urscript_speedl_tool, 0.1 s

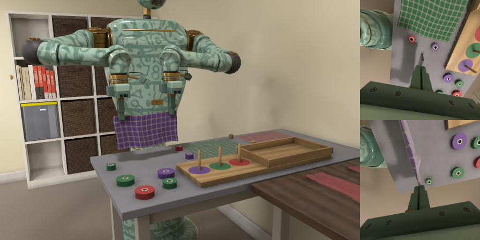R -218 195 1062, 0 100 -1, 42 -1 -91, 2. L -37 194 1149, -2 100 1, 43 1 -90, 2. Base. Camera 1155, 0 20 98, 100 2 0

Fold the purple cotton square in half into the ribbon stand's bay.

speedl(in_tool([0.000, 0.000, -0.013, 0.00, 0.00, 0.00]), a=5) # right
rq_move(255) # right
speedl(in_tool([-0.009, 0.001, -0.008, 0.00, 0.00, 0.00]), a=5) # left
rq_move(255) # left
set_base([0.000, 0.000, 0.00])
